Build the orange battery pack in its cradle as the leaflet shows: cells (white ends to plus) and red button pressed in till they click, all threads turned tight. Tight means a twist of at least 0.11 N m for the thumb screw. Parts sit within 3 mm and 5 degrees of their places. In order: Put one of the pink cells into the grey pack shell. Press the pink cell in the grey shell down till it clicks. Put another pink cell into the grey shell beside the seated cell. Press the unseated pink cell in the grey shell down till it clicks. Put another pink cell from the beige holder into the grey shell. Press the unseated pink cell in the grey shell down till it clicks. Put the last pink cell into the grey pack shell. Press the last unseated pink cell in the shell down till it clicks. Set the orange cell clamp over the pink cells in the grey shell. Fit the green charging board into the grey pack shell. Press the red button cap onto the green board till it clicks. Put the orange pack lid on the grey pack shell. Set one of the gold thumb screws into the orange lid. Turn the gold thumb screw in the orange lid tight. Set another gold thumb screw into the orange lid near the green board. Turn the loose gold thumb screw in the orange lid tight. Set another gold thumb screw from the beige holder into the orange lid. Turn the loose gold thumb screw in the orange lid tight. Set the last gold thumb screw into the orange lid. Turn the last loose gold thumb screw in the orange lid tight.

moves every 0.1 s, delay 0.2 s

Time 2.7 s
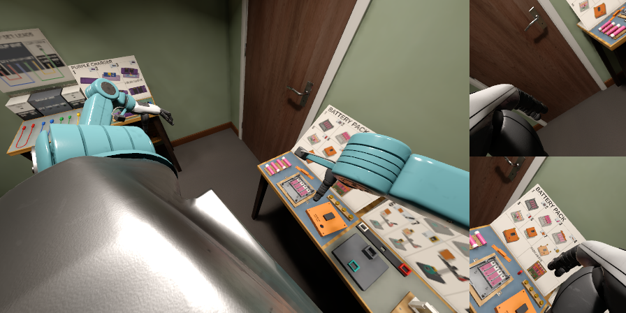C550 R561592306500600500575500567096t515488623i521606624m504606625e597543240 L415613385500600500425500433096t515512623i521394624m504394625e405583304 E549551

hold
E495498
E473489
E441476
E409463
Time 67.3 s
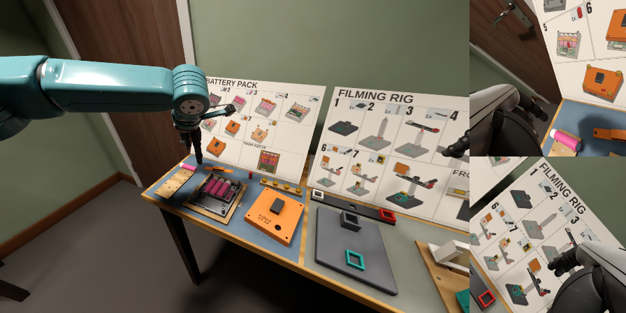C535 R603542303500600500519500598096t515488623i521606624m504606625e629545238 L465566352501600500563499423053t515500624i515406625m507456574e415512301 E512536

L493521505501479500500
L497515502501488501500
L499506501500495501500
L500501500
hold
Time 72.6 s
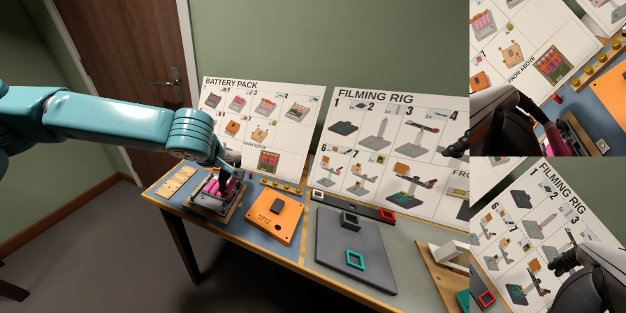C535 R603542304500600500519500598096t515488623i521606624m504606625e629545238 L495578331500600500460500409040t515492625i515417625m507455563e412519303 E512536

L499510501
L499512501
L500511500t501487499i501512499
L500507500t500496500i500504500
L500503500499500501500t500501500i500499500
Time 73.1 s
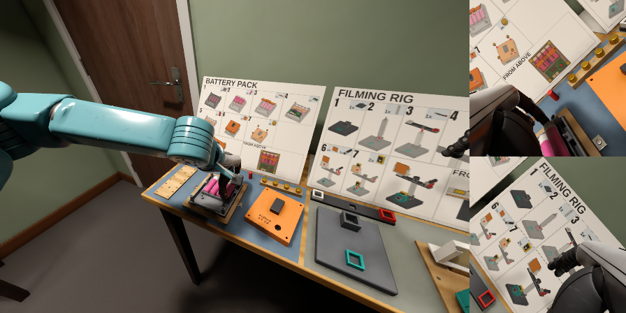C535 R603542304500600500519500598096t515488623i521606624m504606625e629545238 L495582331500600500459500409040t515492625i515417625m507455563e412521303 E512536

Lt500501500i500499500
Lt500502500i500498500
L499501500500500500500t500502500i500497500
Lt500503500i500496500
Lt500502500i500496500
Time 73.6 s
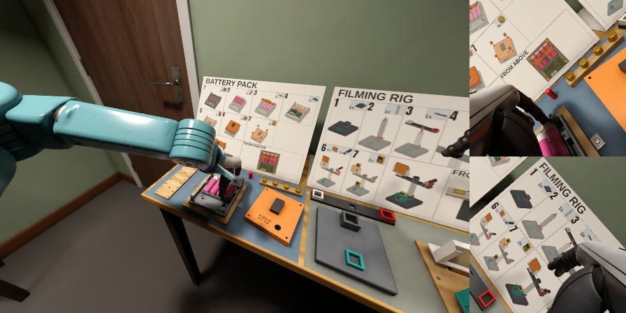C535 R603542304500600500519500598096t515488623i521606624m504606625e629545238 L495583332500600500459500409044t515494624i515416625m507455563e413522304 E512536

L500501500i500496500
Li500498500
Lt499502500i500501500
L500496500
L500492500t499499500i500503500m500501512
L500489500t500492500i500508500
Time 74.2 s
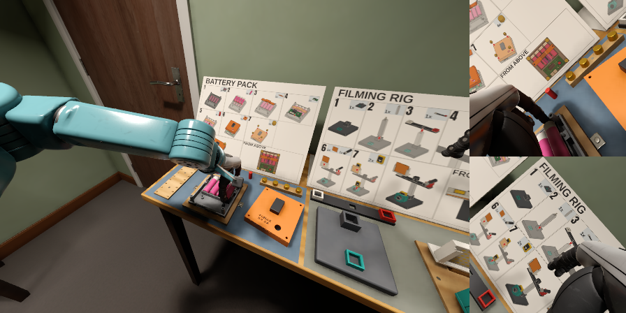C535 R603542304500600500519500598096t515488623i521606624m504606625e629545238 L495583331500600500459500409047t515495625i515411625m507455563e413522304 E512536

L501490500t500489500i500512500
L501493500t500490500i500505500
L501496500t500497500i500505500
L500499500t500498500
L500502500t500498500
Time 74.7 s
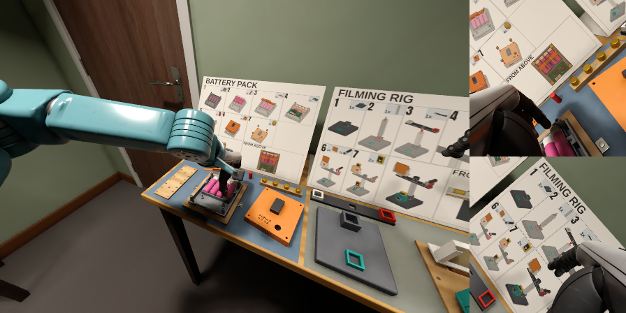C535 R603542304500600500519500598096t515488623i521606624m504606625e629545238 L495578331500600500459500409032t515486625i515421625m507456574e412520303 E512536

L500504500t500497500
L500504500i500503500
L500505500t501493499i501509499m500500498
L500506500t500498500i500502500m499500500
L499507499t500499500i500499500
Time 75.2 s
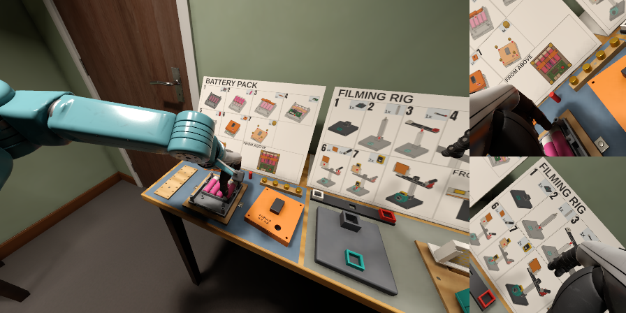C535 R603542304500600500519500598096t515488623i521606624m504606625e629545238 L496579332500600500459500409028t515483625i515425625m507456574e412521303 E512536

L499509499i500498500m500500501
L499510500
L500508500
Lt500501500
L499508500
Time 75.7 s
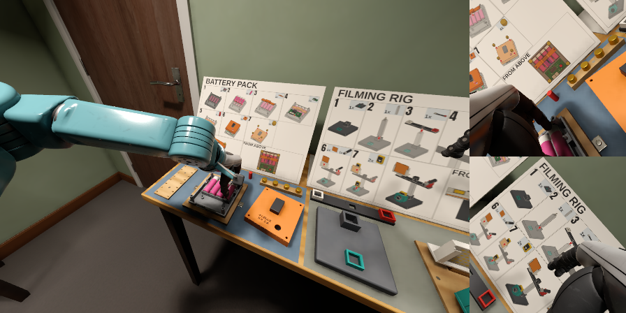C535 R603542304500600500519500598096t515488623i521606624m504606625e629545238 L496581332500600500459500409026t515481624i515425625m506456574e413522304 E512536

Lt500502500
L499507500500499500500
hold
Li500498501
hold
L499502499t501506501i501494501
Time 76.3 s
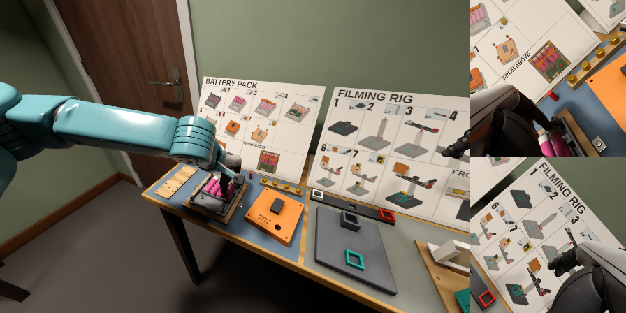C535 R603542304500600500519500598096t515488623i521606624m504606625e629545238 L496581332500600500460500409026t515482624i515425625m506456574e413522304 E512536

L499493499t501507501i501493500e498491497
L499480501500506500500t501508501i501492500e494488494
L499469504500516500500t500502500i500497500
L496469511500525500500i499501500
L492474520500531500500t500498499
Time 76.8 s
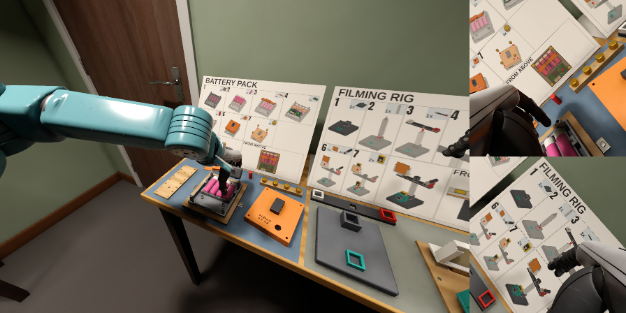C535 R603542303500600500519500598096t515488623i521606624m504606625e628545238 L495576331500600500454500411036t516488625i516418626m506456574e412519302 E512536

L488482529500535500500
L485490536500536500500
L484498540500536500500
L484506538501536500500
L487515532501536499500
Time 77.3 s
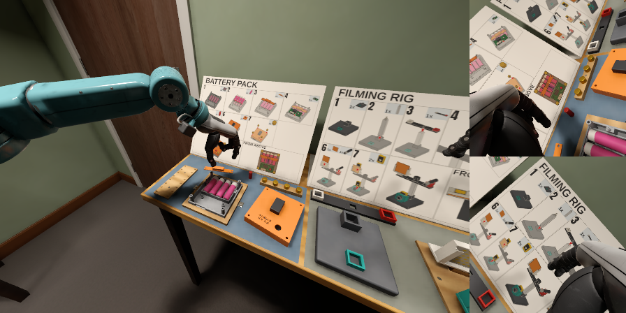C535 R603542303500600500519500598096t515488623i521606624m504606625e629545238 L490565345499600499413499451034t516487624i515419626m506456574e405523301 E512536

L490524524501536499500e528521514
L494527516501531500500
L497523508501523501500
L499516503500514501500
hold
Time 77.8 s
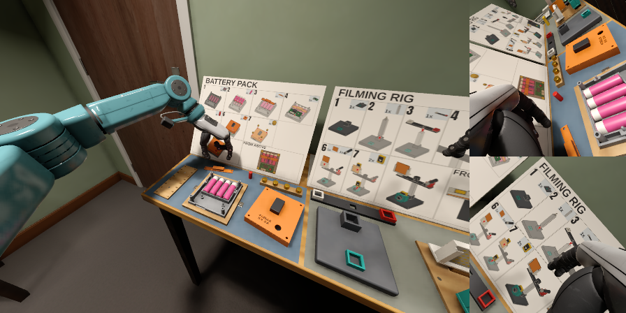C535 R603542303500600500519500598096t515488623i521606624m504606625e629545238 L484575358501600499400501509034t516487624i515419626m506456574e417535308 E512536

L500502500501501500500
hold
L499500500500500500500
hold
hold
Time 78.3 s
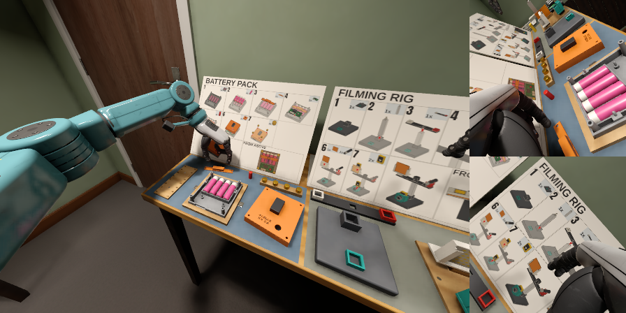C535 R603542303500600500519500598096t515488623i521606624m504606625e629545238 L484578358500600500402500518034t516487624i515419626m506456574e420537309 E512536

L501505500
L501510500
L500514500
L500513500
L500512500
